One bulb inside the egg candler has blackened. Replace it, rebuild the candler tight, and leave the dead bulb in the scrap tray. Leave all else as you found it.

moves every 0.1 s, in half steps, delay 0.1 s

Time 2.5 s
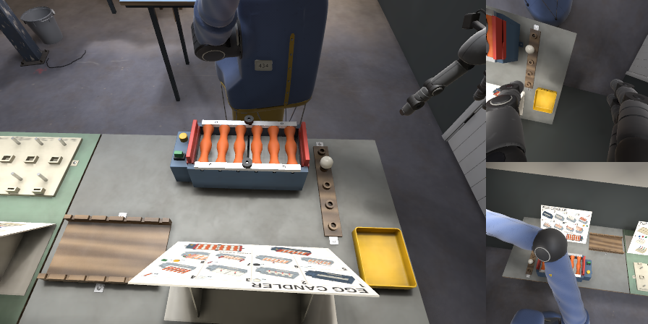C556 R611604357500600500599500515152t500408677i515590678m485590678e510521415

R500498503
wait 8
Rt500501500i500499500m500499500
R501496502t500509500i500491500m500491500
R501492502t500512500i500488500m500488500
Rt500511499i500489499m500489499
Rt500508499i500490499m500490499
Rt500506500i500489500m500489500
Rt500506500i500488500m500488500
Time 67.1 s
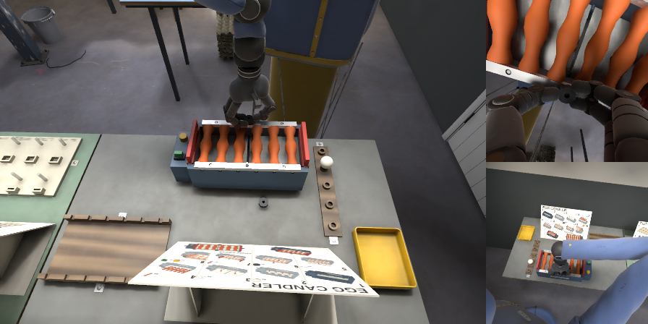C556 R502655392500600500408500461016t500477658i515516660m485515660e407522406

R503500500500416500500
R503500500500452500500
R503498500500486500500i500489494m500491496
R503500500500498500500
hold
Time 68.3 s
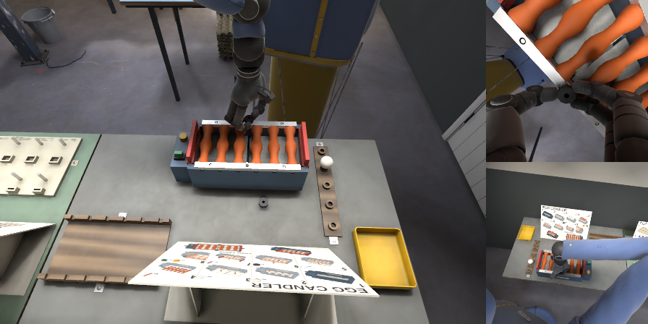C556 R502655392500600500428500431021t500474658i515518660m485517660e407522406

R504498502500526500500t500492501i500512500m500513500e500498503
R503498500500556500500t500495500i500509500m500511500
R503498500500582500500t500499500i500505500m500506500
R501498502500592500500t500502500e494506505
R501498502500594500500t500502500
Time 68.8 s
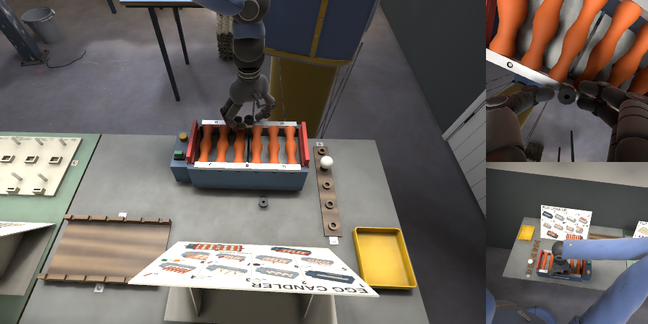C556 R502655392501600500402501483037t500469659i515528660m485528660e407522406

R504498502500594500500
R504498502501594502500e496504501
R503498503501592502500
R504498502498592501500
R501498502498594501500e493506504
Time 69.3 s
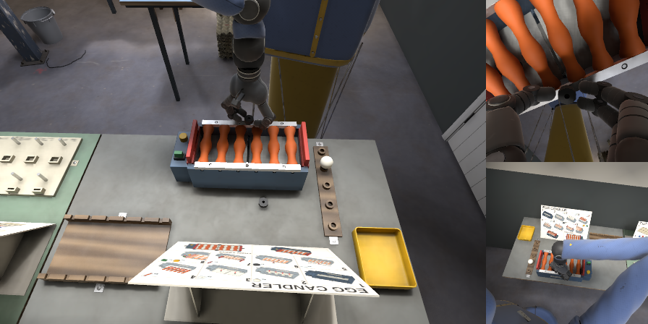C556 R502655392500600500432500573036t500470659i515528660m485528660e406524406

R501498502500594500500
R503498500500594500500e495504504
R503498500500594500500
R504496502500594500500
R503498503500594500500e495506504
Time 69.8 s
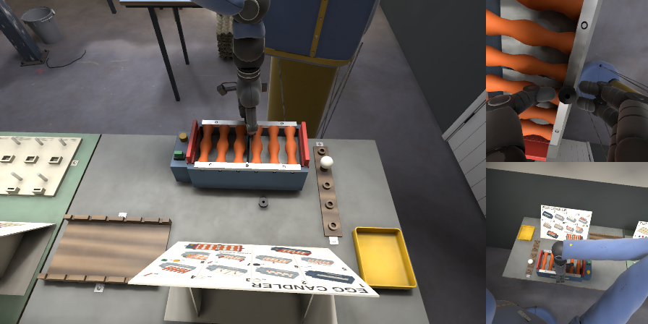C556 R502655392501600500507500600036t500470659i515528660m485528660e406525406

R501498502501592502500
R503498500500592500500
R503498500500594500500e494506505
R503498500500594500500
R503496500500594500500
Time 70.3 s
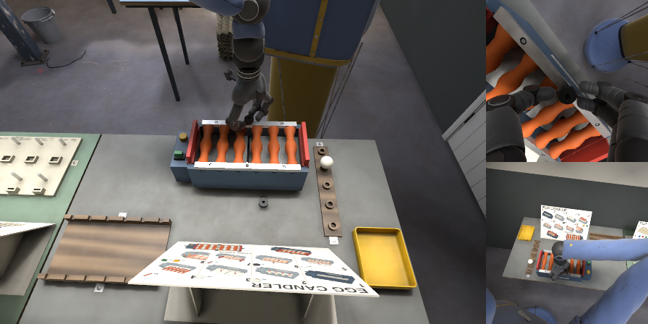C556 R502655392501600500582500557036t500470659i515528660m485528660e405525406

R503498503500594500500e494504505
R503498503501592502500
R503498500501592502500
R503498500498594501500e493508504
R501498502498594501500
